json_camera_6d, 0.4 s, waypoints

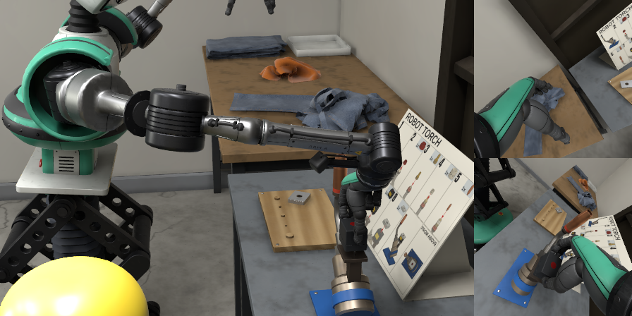R 213 128 1220, 3 93 37, -9 -36 93, 44, tips 15 15 125, 24 74 125, 7 74 125, -10 42 57, -22 41 51. L 35 -406 1839, 2 93 37, -100 5 -7, 96, tips 15 12 123, 21 -106 124, 4 -106 125, -13 -107 122, -28 -104 102. Base. Camera 777, -2 -93 -38
{"right": {"position": [0.213, 0.128, 1.220], "rotation": [-0.995, 0.058, -0.077, -0.093, -0.362, 0.927], "gripper": 0.044, "thumb": [0.015, 0.015, 0.125], "index": [0.024, 0.074, 0.125], "middle": [0.007, 0.074, 0.125], "ring": [-0.010, 0.042, 0.057], "little": [-0.022, 0.041, 0.051]}, "left": {"position": [0.035, -0.406, 1.839], "rotation": [0.087, 0.369, -0.925, -0.996, 0.052, -0.073], "gripper": 0.096, "thumb": [0.015, 0.012, 0.123], "index": [0.021, -0.106, 0.124], "middle": [0.004, -0.106, 0.125], "ring": [-0.013, -0.107, 0.122], "little": [-0.028, -0.104, 0.102]}, "base": [0.000, 0.000, 0.000]}

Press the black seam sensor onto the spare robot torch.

{"right": {"position": [0.213, 0.129, 1.220], "rotation": [-0.995, 0.063, -0.072, -0.091, -0.369, 0.925], "gripper": 0.030, "thumb": [0.017, 0.042, 0.119], "index": [0.023, 0.061, 0.122], "middle": [0.006, 0.061, 0.121], "ring": [-0.010, 0.042, 0.057], "little": [-0.021, 0.041, 0.052]}, "left": {"position": [0.035, -0.406, 1.839], "rotation": [0.087, 0.369, -0.925, -0.996, 0.052, -0.073], "gripper": 0.096, "thumb": [0.015, 0.012, 0.123], "index": [0.021, -0.106, 0.124], "middle": [0.004, -0.106, 0.125], "ring": [-0.013, -0.107, 0.122], "little": [-0.028, -0.104, 0.102]}, "base": [0.000, 0.000, 0.000]}
